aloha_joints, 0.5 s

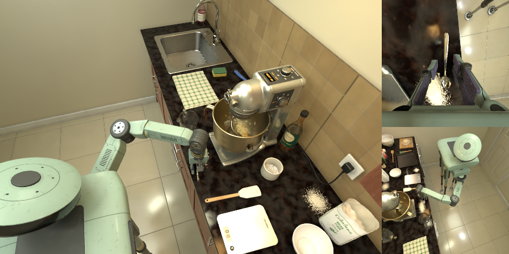R joints 30 107 80 95 72 99 64, 313 -502 22, 0 0 -100, 20 98 0, 34. Torso joints 585. Camera -204 -303 1037, 60 -19 -78, -30 -95 0
[0.527, 1.866, 1.389, 1.655, 1.257, 1.721, 1.110, 0.28, 0.585]

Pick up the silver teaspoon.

[0.527, 1.863, 1.392, 1.658, 1.261, 1.717, 1.107, 0.00, 0.585]
